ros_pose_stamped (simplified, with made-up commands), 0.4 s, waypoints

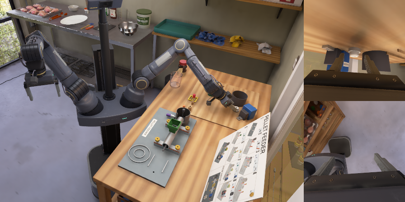R 298 -341 249, 0 0 -100, 0 -100 0, 110. L 411 703 45, 21 74 -64, -96 28 0, 55. Base. Camera 1243 -167 910, -73 28 -62, 32 94 5
right_pose: {position: {x: 0.2979, y: -0.3408, z: 0.2489}, orientation: {x: 1.000, y: 0.000, z: -0.001, w: 0.000}}
right_gripper: {position: 0.1100}
left_pose: {position: {x: 0.4110, y: 0.7034, z: 0.0446}, orientation: {x: -0.544, y: 0.725, z: 0.255, w: 0.338}}
left_gripper: {position: 0.0555}
base: {forward: 0.0000, left: 0.0000, turn_left: 0.000}

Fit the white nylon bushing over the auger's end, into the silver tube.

right_pose: {position: {x: 0.2981, y: -0.3401, z: 0.2490}, orientation: {x: 1.000, y: 0.000, z: -0.001, w: 0.000}}
left_pose: {position: {x: 0.4174, y: 0.7247, z: 0.0248}, orientation: {x: -0.544, y: 0.725, z: 0.255, w: 0.338}}
